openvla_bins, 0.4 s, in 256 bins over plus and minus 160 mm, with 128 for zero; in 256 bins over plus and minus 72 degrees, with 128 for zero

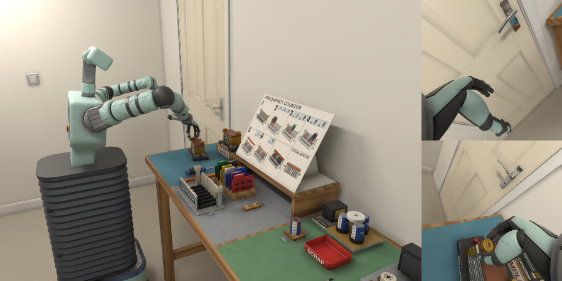R -97 -17 1752, 3 95 33, 62 -27 73, 29, tips 13 18 104, 18 60 105, 4 61 105. L -304 -228 2207, 3 94 33, -91 16 -38, 66, tips 13 0 104, 18 -78 105, 3 -79 106. Base. Camera 658, -2 -94 -33

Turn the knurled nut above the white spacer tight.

128 128 128 128 128 128 76 127 132 128 128 125 128 128 125 128 128 128 128 128 128 128 208 128 128 128 128 128 128 128 128 128 128 128 128
